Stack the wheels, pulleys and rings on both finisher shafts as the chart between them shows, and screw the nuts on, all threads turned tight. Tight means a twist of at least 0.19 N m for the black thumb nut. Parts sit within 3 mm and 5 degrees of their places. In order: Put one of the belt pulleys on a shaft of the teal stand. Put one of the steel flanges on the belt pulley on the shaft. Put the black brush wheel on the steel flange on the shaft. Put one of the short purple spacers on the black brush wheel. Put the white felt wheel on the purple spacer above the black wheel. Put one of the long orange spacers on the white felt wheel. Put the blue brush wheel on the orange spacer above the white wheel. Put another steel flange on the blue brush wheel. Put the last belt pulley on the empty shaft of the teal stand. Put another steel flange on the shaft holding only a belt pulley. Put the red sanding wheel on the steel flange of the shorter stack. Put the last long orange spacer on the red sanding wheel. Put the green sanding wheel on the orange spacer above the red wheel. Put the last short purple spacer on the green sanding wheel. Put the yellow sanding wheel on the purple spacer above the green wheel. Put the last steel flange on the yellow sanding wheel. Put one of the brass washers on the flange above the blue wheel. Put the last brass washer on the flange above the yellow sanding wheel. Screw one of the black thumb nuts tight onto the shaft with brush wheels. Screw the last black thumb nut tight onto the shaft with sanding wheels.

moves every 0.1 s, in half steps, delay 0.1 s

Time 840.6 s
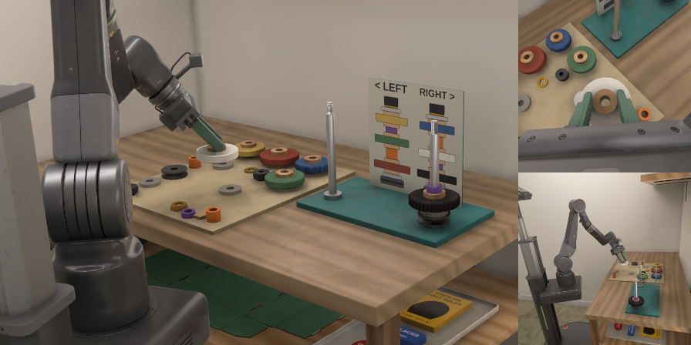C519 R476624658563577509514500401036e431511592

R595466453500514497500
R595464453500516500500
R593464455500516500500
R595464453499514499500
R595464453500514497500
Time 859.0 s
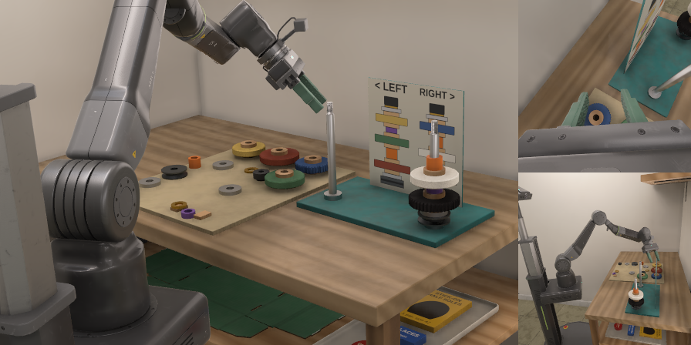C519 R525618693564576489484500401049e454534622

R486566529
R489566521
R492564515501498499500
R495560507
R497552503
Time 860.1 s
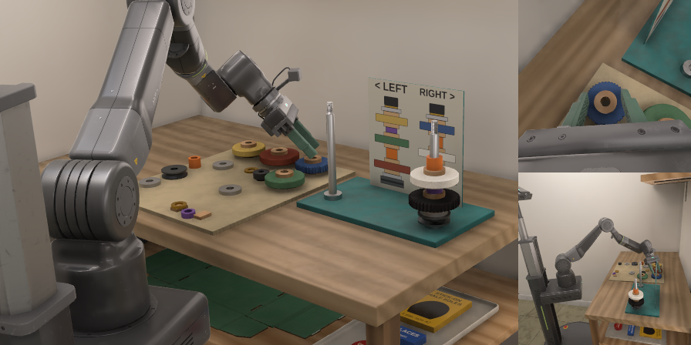C519 R522644700564576491486501401049e454549635

hold
R501498499
hold
hold
R500498497
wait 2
R499508499
R499514499499500501500
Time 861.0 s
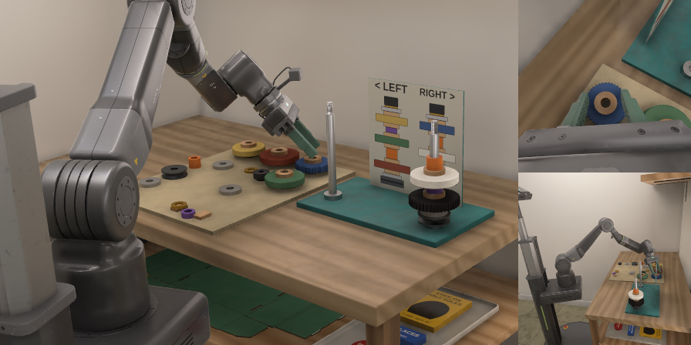C519 R522644700564576491486501401049e454549635

R499514499
R500510497500500500479
hold
R500502497
R499500499
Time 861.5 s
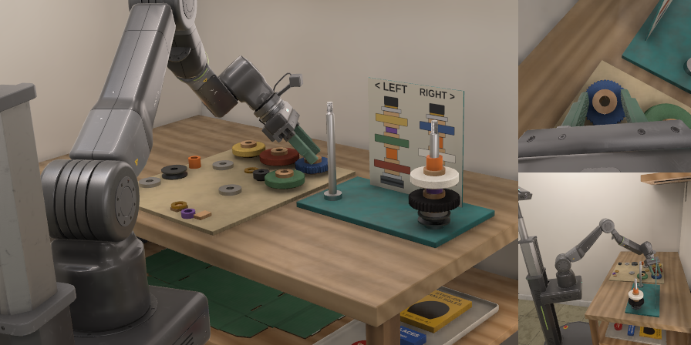C519 R522647700564577491486500401049e455550636

hold
hold
hold
hold
hold
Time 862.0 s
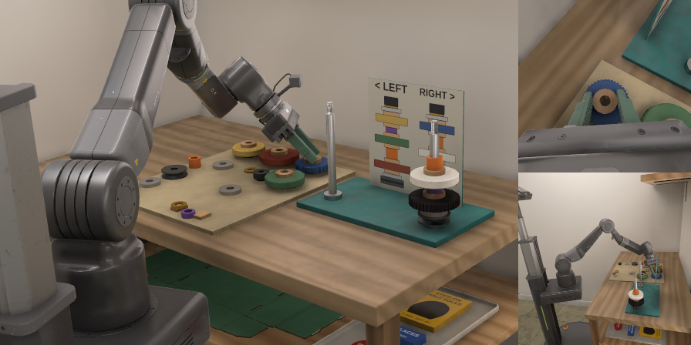C519 R522647700564577491486500401036e455550636

R500478497
R502456496
R506428486
R511408477500502500500
R516398467
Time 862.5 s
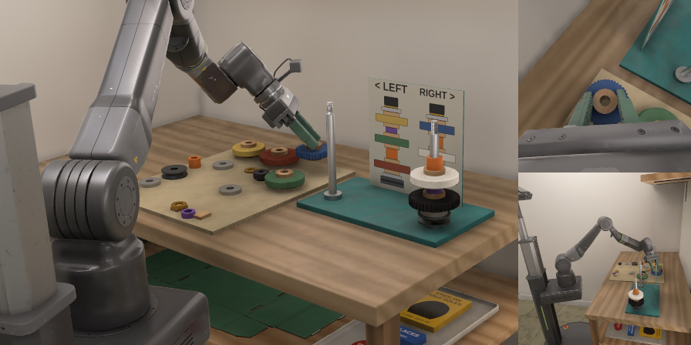C519 R523636698564577491486500401036e454546633

R518398463500504500500
R522400459
R524402457500504500500
R524404452
R526406451499504499500
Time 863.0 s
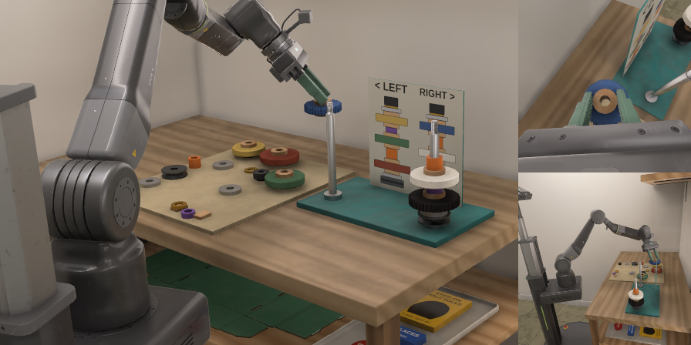C519 R528610688563577489483500401036e454531620

R529412442499504499500
R534420435500504500500
R540430424500506500500
R543440419500506500500
R546458413500506500500
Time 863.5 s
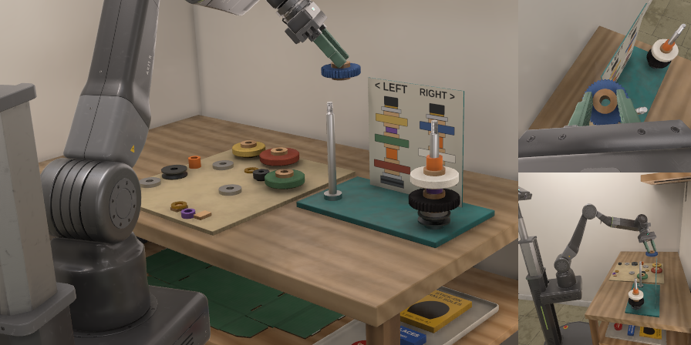C519 R538589671563577487479500402036e455521605

R549470408500506500500
R551484404499506499500
R551494404499506499500
R550504405500508500500
R550512405500508500500
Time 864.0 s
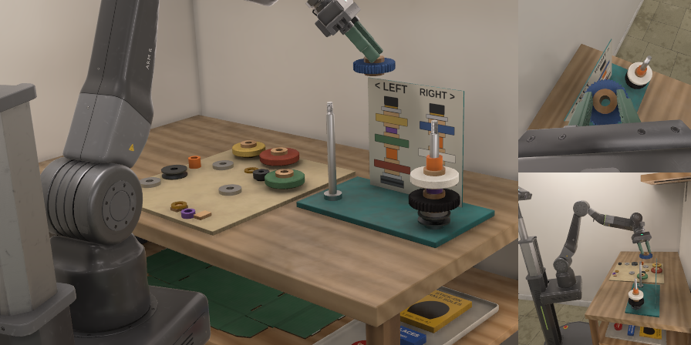C519 R552584647562577483474500403036e458514591

R548516409500506500500
R545516412500506500500
R542516417499506499500
R540518422499504499500
R535522428500504500500
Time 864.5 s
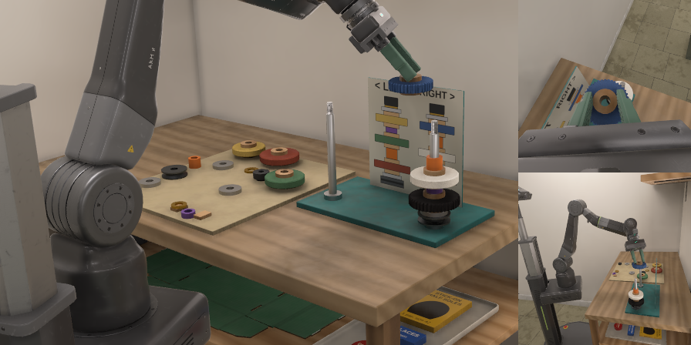C519 R564589624561577479468500405036e462511583

R531526438500504500500
R519528459500504500500
R508528479
R499516493
R497504497
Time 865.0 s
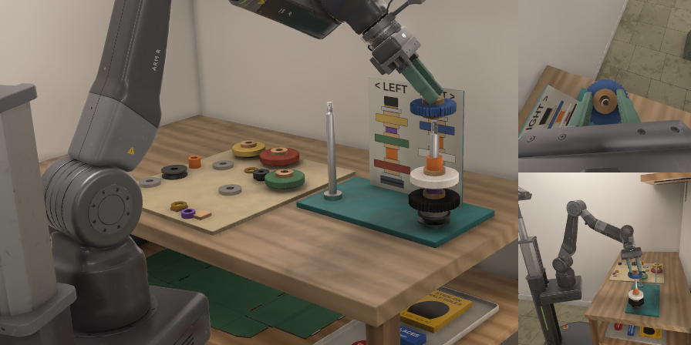C519 R571596613560577478466500406036e466512580

hold
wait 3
R494498500
hold
hold
hold
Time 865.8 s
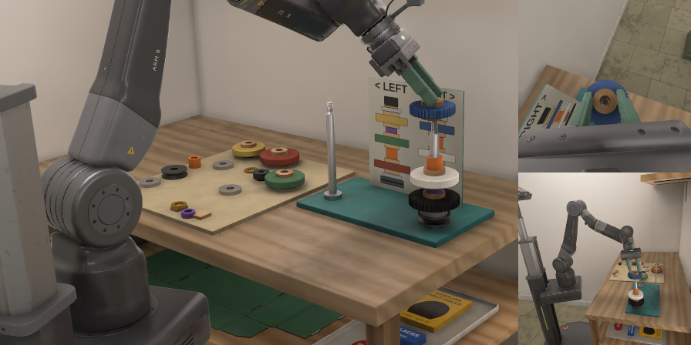C519 R570596613560577478466500406036e466512580

R501500499
R504506499
R503512497
R499516499500500497500
R497520500
R497524500
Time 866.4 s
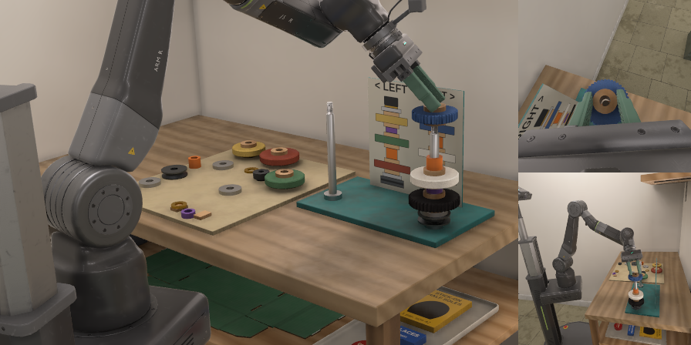C519 R571599613561576478466500406036e468513580

R499526499
R499526499
R497530497
R496534498
R497530500
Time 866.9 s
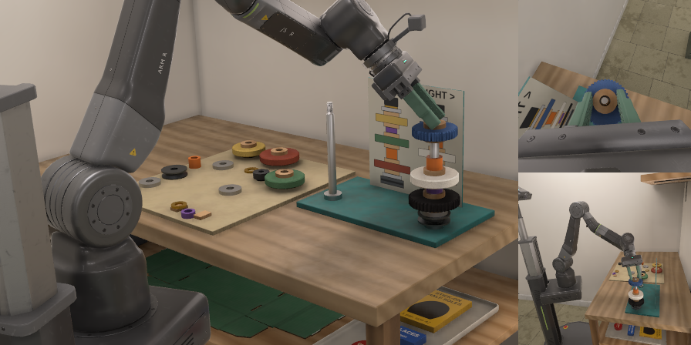C519 R571607613561576478466500406036e470514582

R497522500
R497516497
R497514497500500500512
R497508500
R497504500
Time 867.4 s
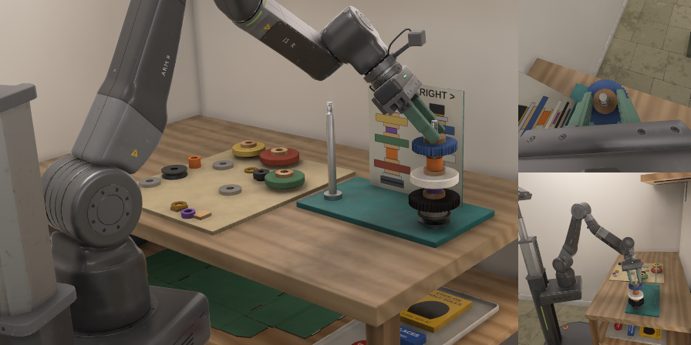C519 R571613613561576478466500406036e473516584

hold
hold
hold
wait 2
R480486504
R458476513501498501511
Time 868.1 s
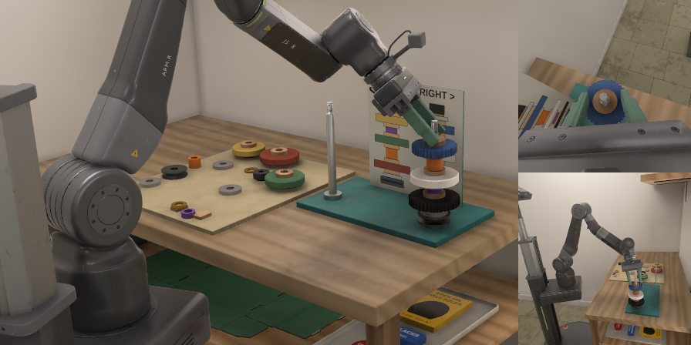C519 R571613613561576478466500406048e473516585

R428474521501496501500
R405482528500494500500
R392498532500492500500
R389512532500492500500
R391524530500490500500
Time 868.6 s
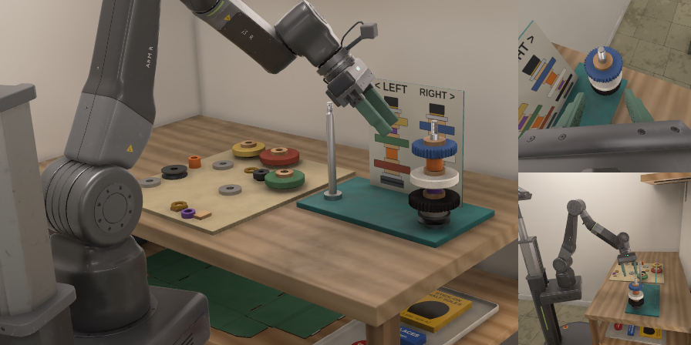C519 R549610620562577481471500404059e461511582

R392532532500488500500
R395536535500488500500
R397538541501488501500
R401540548500488503500
R403540554500488503500
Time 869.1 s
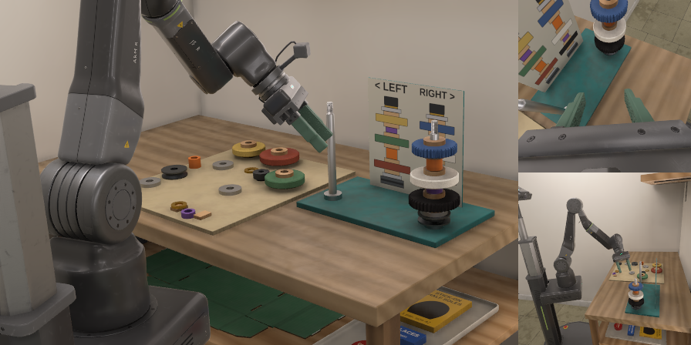C519 R521618629564576488481500402059e449509583

R408540563500488500500
R414540569500488500500
R420540576501488501500
R424540581501488501500
R430538584501488501500
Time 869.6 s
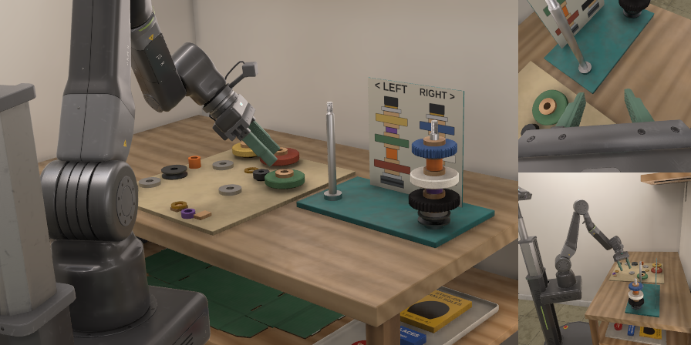C519 R498629648565576495492500400059e442513595

R436538584500488503500
R441538579501488501500
R447540573500490500500
R454544562500492500500
R461548553501492501500
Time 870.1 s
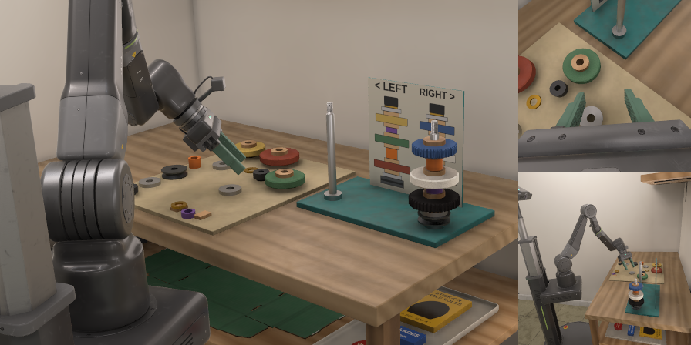C519 R482640669565576501502500400059e434522612

R475546533501494501500
R488540513
R497524503
hold
hold
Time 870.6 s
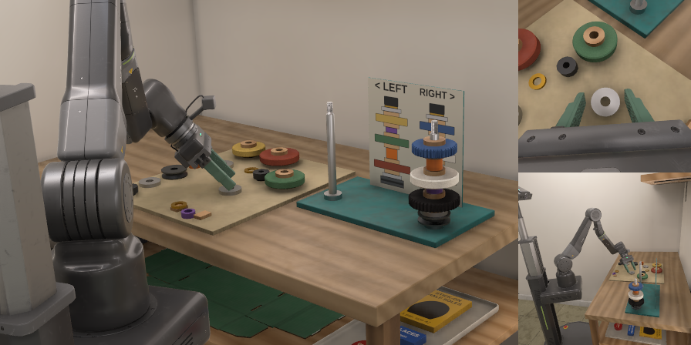C519 R477650675564577503505500400059e431530622

hold
hold
hold
R503498497
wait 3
R501508499
R501514499
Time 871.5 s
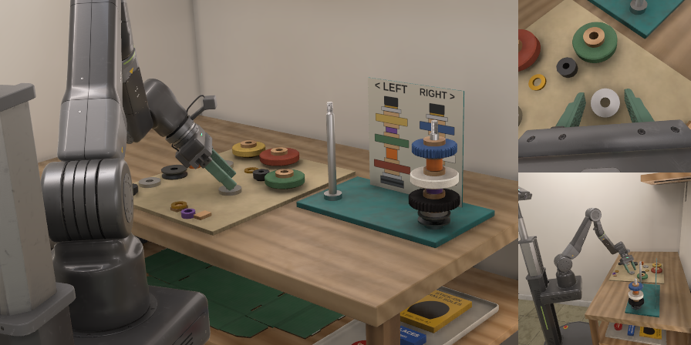C519 R478650675564577503505500400059e431530622

R501514499
R500510497500500500478
hold
R500502497
hold
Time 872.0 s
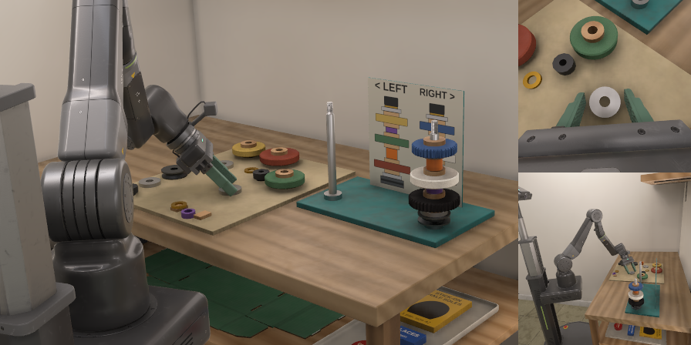C519 R478653675564577503505500400049e432532624

hold
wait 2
R502480496
R506458492
R521436473500502500500
R538426450500506500500
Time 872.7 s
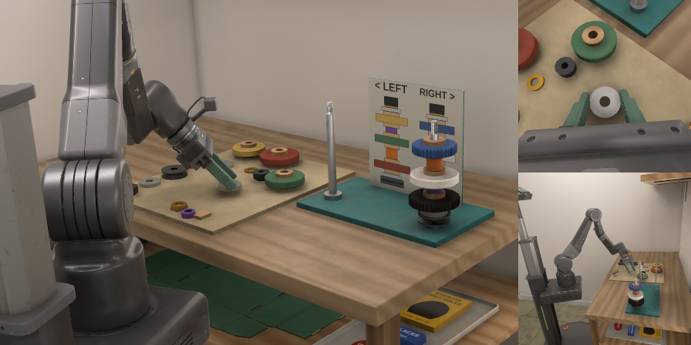C519 R478649675564577503505500400046e432529621

R552430432500508500500
R560440423500510497500
R564448419500510497500
R564452419500510500500
R567456419500510500500
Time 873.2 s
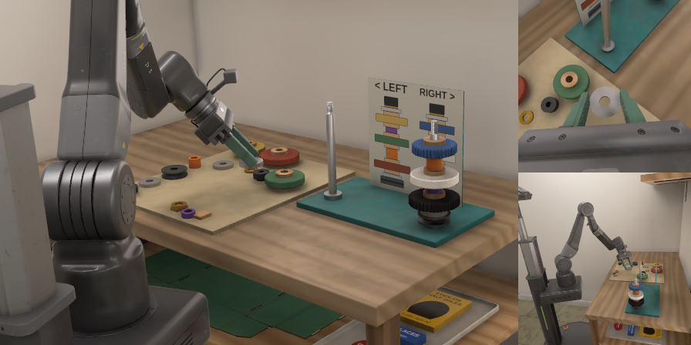C519 R492632658564576499498500400046e438517604

R570458422500512500500
R572458425499512499500
R575456428499510499500
R580456434499510499500
R584456438500512500500
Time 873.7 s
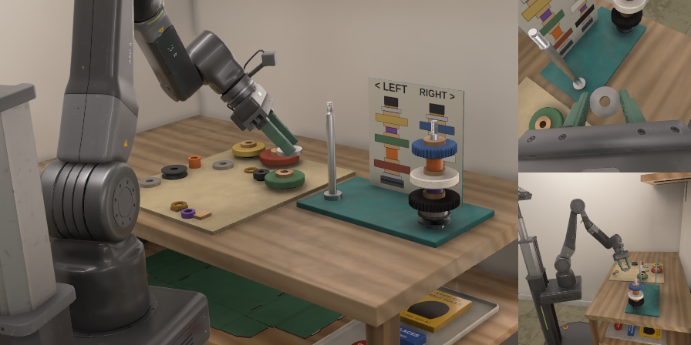C519 R511621638564577492488500401046e445510587

R588458446501512499500
R591458452500510497500
R593456457499510499500
R596456463500510500500
R597460468500510500500
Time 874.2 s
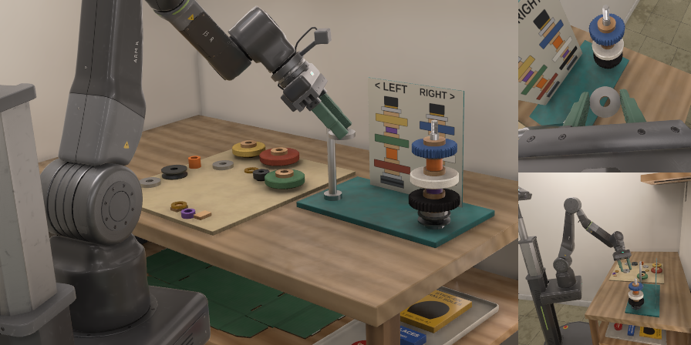C519 R535610624563577486479500402046e452508579

R595462469500510497500
R591464473500510497500
R587468474499510499500
R581476476499508499500
R569488479500506500500
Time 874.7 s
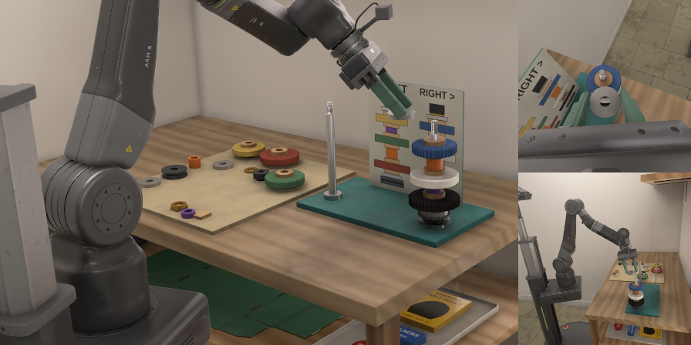C519 R560601616561577480470500405046e462510579

R545502487501504499500
R520514493
R503512497499502499500
R499504499
hold
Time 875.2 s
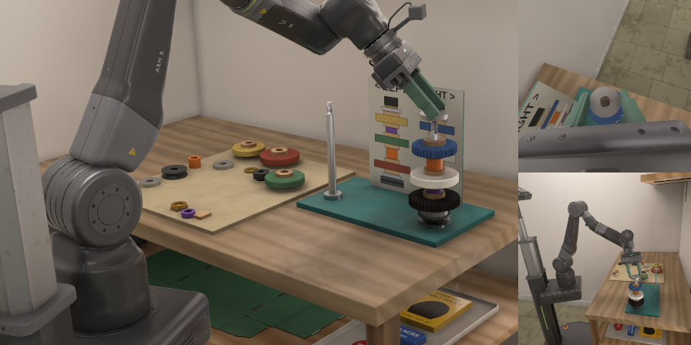C519 R571602612560577478466500406046e469513581

hold
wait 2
R494496500
hold
R494496500
hold
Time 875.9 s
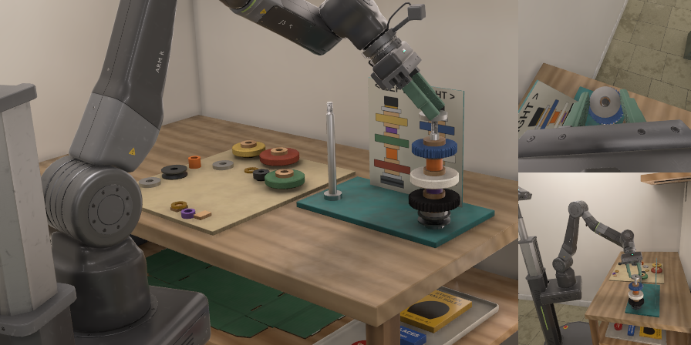C519 R571602613560577478466500406046e469513581

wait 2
R500500497
R502506496501500499500
R500512497
R499516499
R497520500
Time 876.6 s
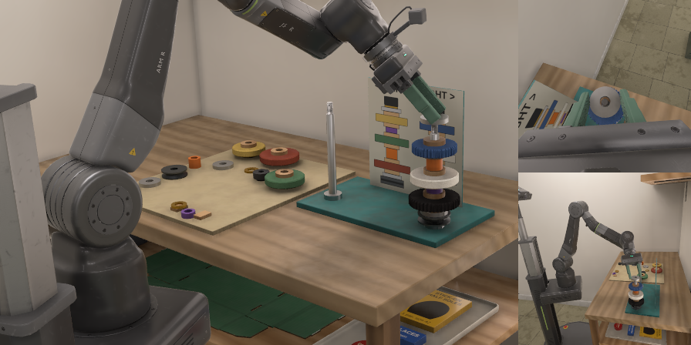C519 R571604612561577478466500406046e469514582

R497524500
R496524498
R497522497
R499514499
R497506500500500500512
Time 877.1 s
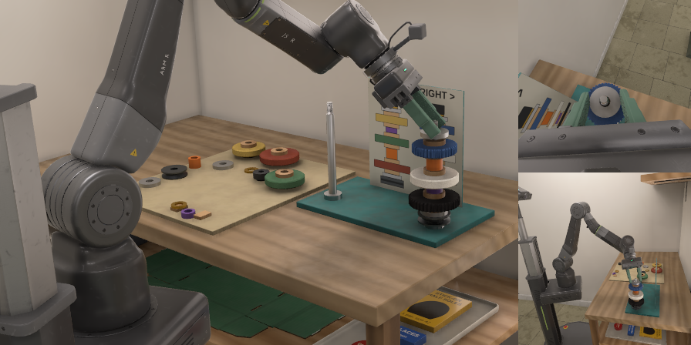C519 R571610612561576478466500406046e472515583

R496500498
R496500498
hold
hold
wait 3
R483486505
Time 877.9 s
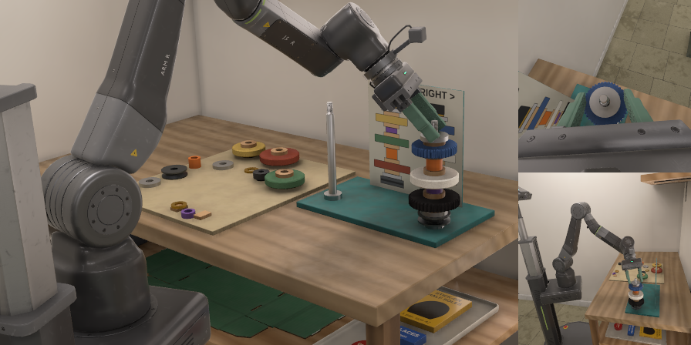C519 R571611613561576478466500406058e472516584

R461476513500498500511
R433472524500496500500
R410480534500494500500
R400490541500490500500
R397502543500488500500
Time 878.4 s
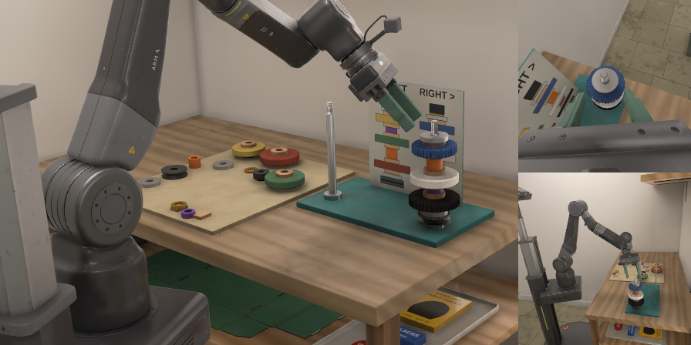C519 R559607618561576480468500405068e463512582

R398512545501488501500
R398518545501488501500
R398522545500488500500
R399526546500486500500
R402526547500486503500
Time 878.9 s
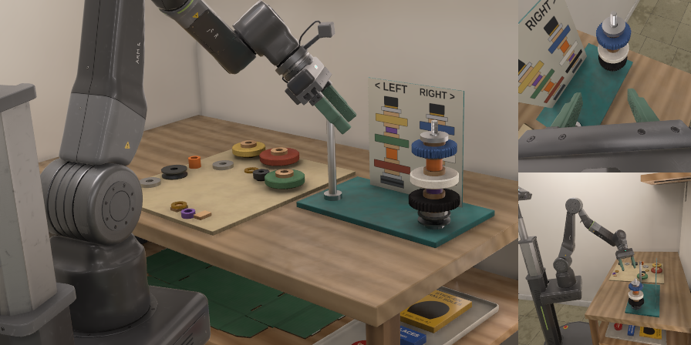C519 R532610630563576487479500402069e451508582

R402526547500486503500
R403526551501486501500
R405528555500486500500
R409528560500486500500
R411528563501486501500
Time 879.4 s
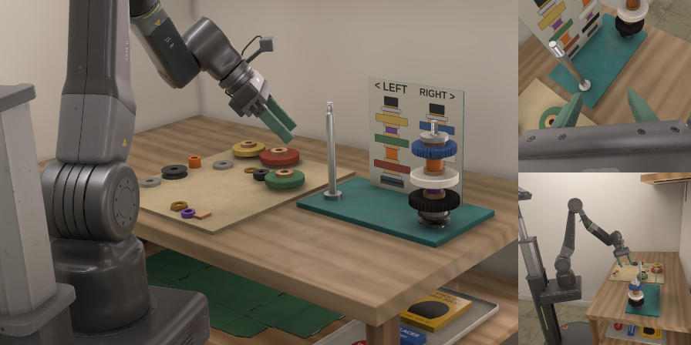C519 R506617643564576495492500400069e442509587

R415526567501486501500
R417528569500486503500
R419526575500486503500
R422526578500486500500
R426526579500486500500
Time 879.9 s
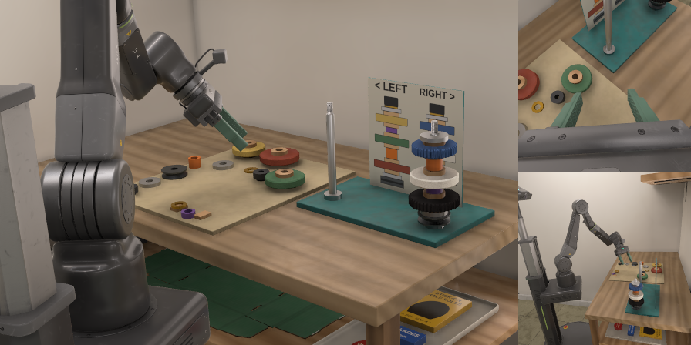C519 R483624661564577503505500400069e433513598

R430526581501486501500
R431526582501486501500
R433526581500486500500
R434526580500486500500
R439526576501486501500
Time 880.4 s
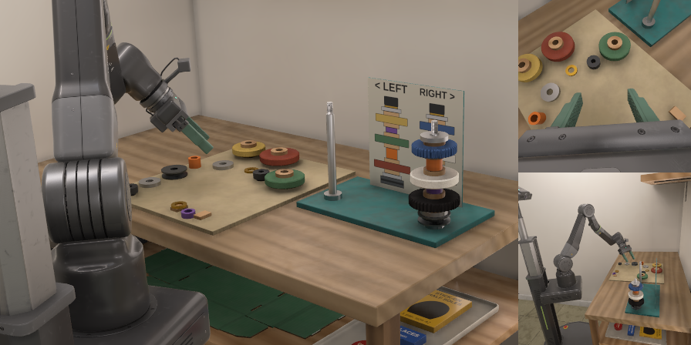C519 R464632684563577511517499401069e424523613

R443528572501488501500
R448530565501488501500
R453536558501490501500
R460538549503492500500
R474538531501494499500
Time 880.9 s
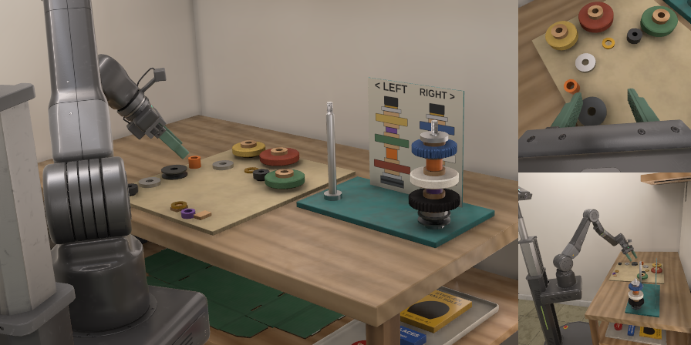C519 R449640702561577517528500404069e416534624

R486536515500496500500
R498522504
hold
hold
R500498497
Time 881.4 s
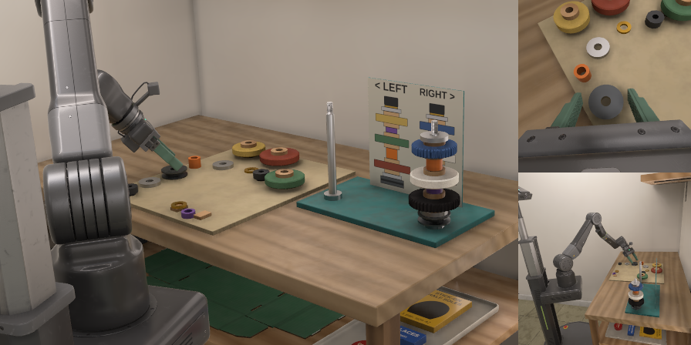C519 R445648707561577519530500405069e413540630

hold
hold
R503498497
R504498496
hold
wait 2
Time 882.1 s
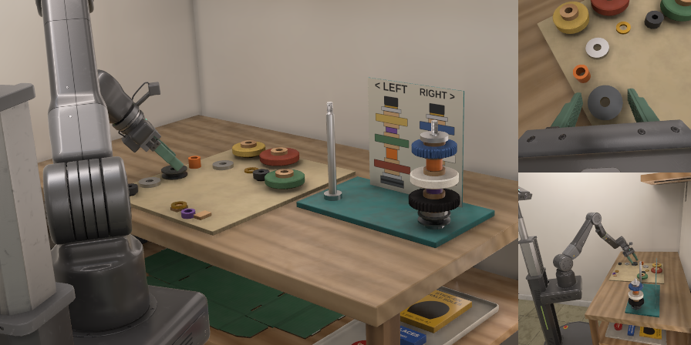C519 R445648707561577519530500405069e414540629

R501514499
R501526499
R501524499
R500512497501500499479
R502506496
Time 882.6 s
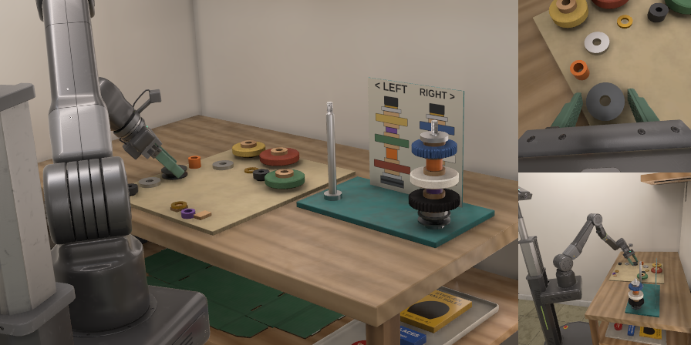C519 R445652707561577519530500405069e413543631

hold
hold
hold
hold
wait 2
R502480496
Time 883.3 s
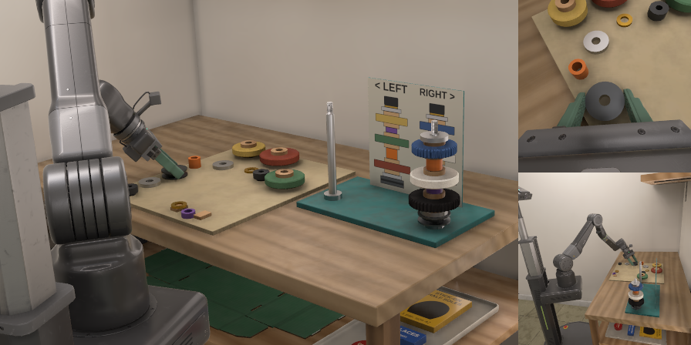C519 R445653707562576520530500405057e413543632

R507458493
R527436482501506501500
R549426467501512501500
R566428457500516500500
R577434451499518499500
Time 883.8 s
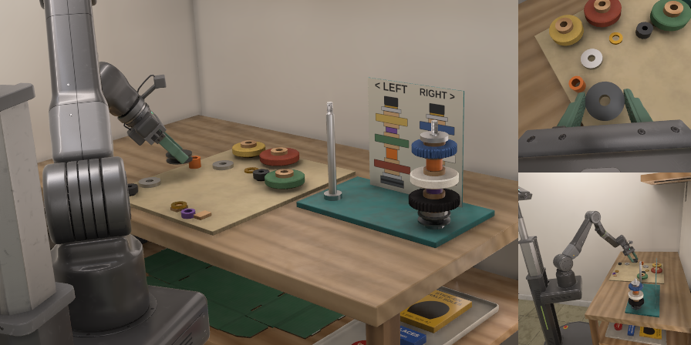C519 R451641704562577518527501404057e417535626

R580442448500518500500
R582446448500520500500
R585450446500520500500
R585452446500520500500
R584452444499520499500
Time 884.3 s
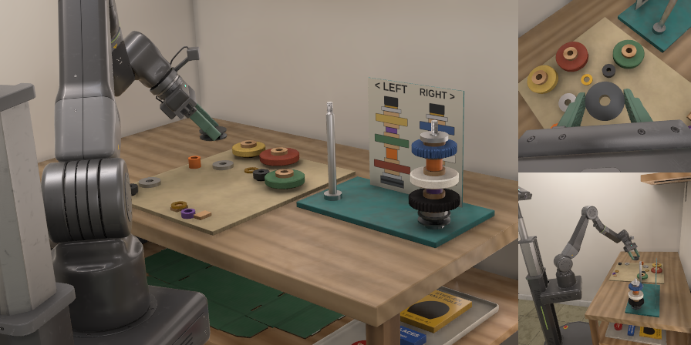C519 R472626691564577507510500400057e428525616

R584452444499520499500
R584452444500520500500
R585452446500520500500
R585452446500520500500
R583454445500520497500
